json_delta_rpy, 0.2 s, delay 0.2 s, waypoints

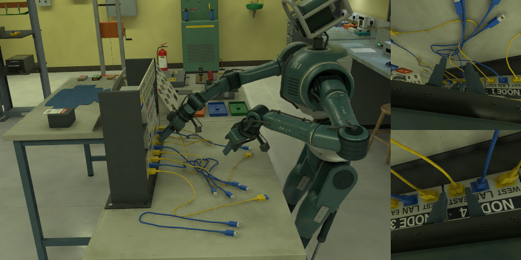R 653 46 983, 71 -1 -71, 1 100 0, 35. L 388 248 1009, 40 -48 -78, 78 62 1, 35. Base. Camera 495 1583 1615, 1 -93 -37, -100 0 -3

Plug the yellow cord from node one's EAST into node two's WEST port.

{"right": {"position": {"x": -22.3, "y": 1.1, "z": 4.0}, "rotation": {"roll": -0.6, "pitch": 0.5, "yaw": 0.4}}, "left": {"position": {"x": -9.1, "y": -36.5, "z": -15.0}, "rotation": {"roll": -1.0, "pitch": -0.2, "yaw": -12.5}}, "base": {"forward": 0.0, "left": -0.3, "turn_left": 0.0}}
